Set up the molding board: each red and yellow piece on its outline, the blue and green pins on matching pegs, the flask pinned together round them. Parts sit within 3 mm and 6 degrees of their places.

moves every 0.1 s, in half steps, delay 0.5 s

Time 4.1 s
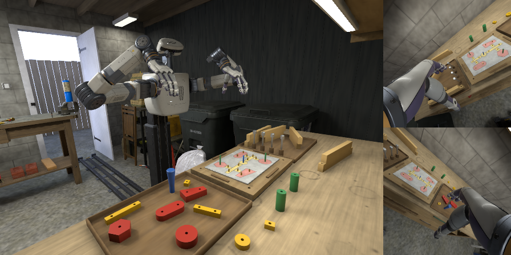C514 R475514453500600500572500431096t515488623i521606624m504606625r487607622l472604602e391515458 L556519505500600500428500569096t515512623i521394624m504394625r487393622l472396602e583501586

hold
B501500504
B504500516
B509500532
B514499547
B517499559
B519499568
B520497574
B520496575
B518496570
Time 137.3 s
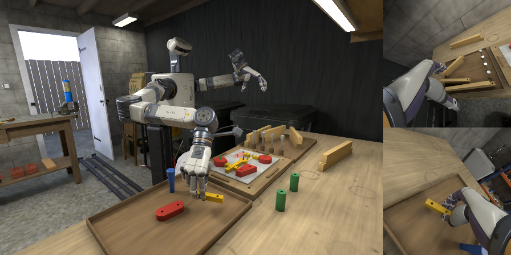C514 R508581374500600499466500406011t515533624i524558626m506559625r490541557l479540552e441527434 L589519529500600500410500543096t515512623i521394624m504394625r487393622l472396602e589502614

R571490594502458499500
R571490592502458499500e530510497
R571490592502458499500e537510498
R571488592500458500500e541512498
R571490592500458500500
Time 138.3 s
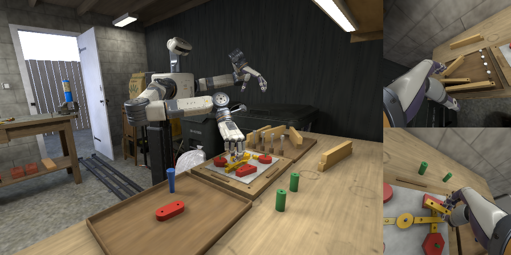C514 R543574421500600499538499407011t515533624i524558626m506559625r490542556l478542551e449530434 L589519529500600500410500543096t515512623i521394624m504394625r487393622l472396602e589502614

R521548529500486500500
R507538510
R500522500
Ri497488495m500491496r500501500
hold
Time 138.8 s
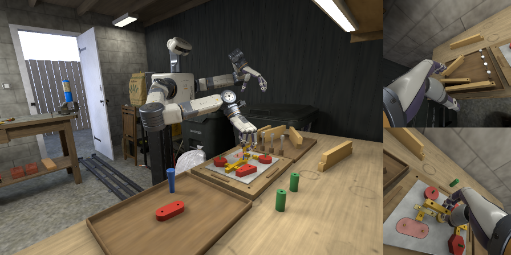C514 R559575442500600500566500425011t515533624i524558626m506559625r490542556l478542551e463536435 L589519529500600500410500543096t515512623i521394624m504394625r487393622l472396602e589502614

hold
R499502498
R499504498501502498500
R499508498e495496497
R500508500
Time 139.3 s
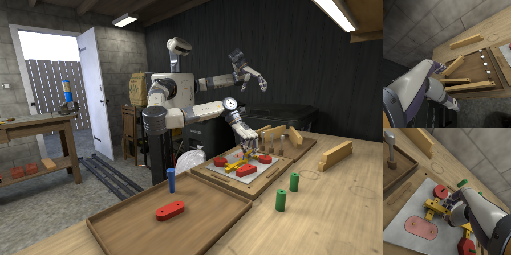C514 R561581445500600500569500428011t515533624i524558626m506559625r490543556l478542551e464540437 L589519529500600500410500543096t515512623i521394624m504394625r487393622l472396602e589502614

R500510500
R500510500
R500510500
R500510500
R500510500
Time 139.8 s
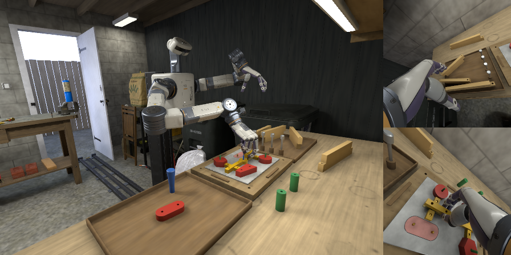C514 R561582444501600500569500427011t515533624i524558626m506559625r490543556l478542551e464540436 L589519529500600500410500543096t515512623i521394624m504394625r487393622l472396602e589502614

R500512500
hold
R500504500
hold
hold
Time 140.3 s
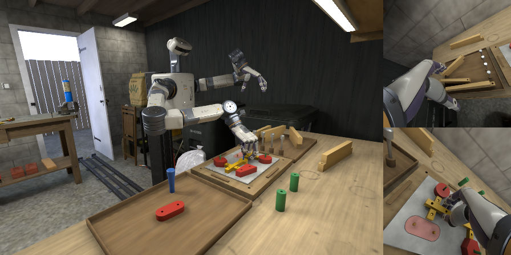C514 R561585444501600500569500427011t515533624i524558626m506559625r490543556l478542551e464540437 L589519529500600500410500543096t515512623i521394624m504394625r487393622l472396602e589502614

Rt502511497i499494498m500496498
R500500500t500501500i500500501m500499500
R500498500t500498500i500502500m500502500
R500498500t500496500i500504500m500504500
R500494500t500493500i500509499m500508500r500499502l500499501
R499490502r500500504l501497503
R499478502t500497500r500499503l501498505
R500470500i500501500r500497504l500499503
R499472498t500501500r500498504l500500502
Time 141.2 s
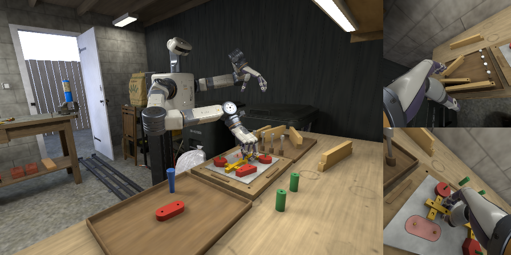C514 R561586444501600500569500427014t515531625i524560626m506560625r490543556l478542551e463541437 L589519529500600500410500543096t515512623i521394624m504394625r487393622l472396602e589502614

R500480500r500498504l500500502
Rr500500502
R500496500r500500502l501500502
hold
Rr500500502l500500502
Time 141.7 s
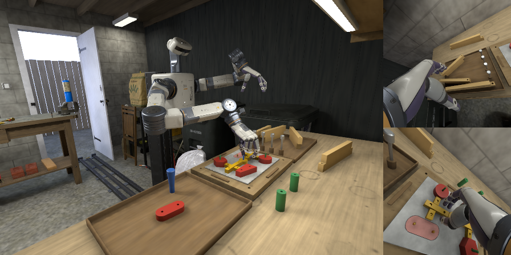C514 R561581445501600500569500427028t515525625i524568625m506568625r490540561l478539555e464539436 L589519529500600500410500543096t515512623i521394624m504394625r487393622l472396602e589502614

Rl500500502
R500494500t500489500i500511500m500511500
R500480500t500477500i500523500m500523500
R491466490498496501500t500468499i500532500m500532500
R471458473498486501500t500476499i500521500
R450464450498474501500i500511498m500512499
R430482433497464503500t500496499i500503499
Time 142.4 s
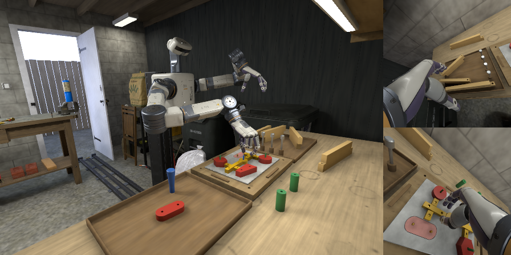C514 R561579445501600500569500427027t515526625i524568625m506568625r490540566l479539559e464539436 L589519529500600500410500543096t515512623i521394624m504394625r487393622l472396602e589502614

R419500424497458503500
R417510422497458503500
R421510423497458503500
R419510424497456503500
R419510424496456501500
